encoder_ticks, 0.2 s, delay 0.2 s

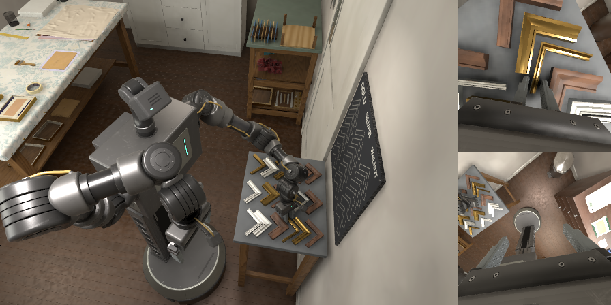R joints 163 25 -125 108 -77 61 158, 393 -234 1476, 0 0 -100, 0 -100 0, 110. L joints 39 30 -46 82 -75 -44 85, 548 244 879, 23 -12 -97, -47 -88 0, 24. Torso joints 901. Base. Camera 622 -438 2198, -31 53 -79, 87 49 -1
3905,2330,621,3272,1174,2744,3851,110,2496,2394,1528,2983,1195,1550,3012,24,901,0,0,2048

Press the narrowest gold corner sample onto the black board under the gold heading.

3905,2330,621,3272,1174,2745,3850,110,2498,2396,1522,2981,1200,1555,3009,0,901,0,0,2048
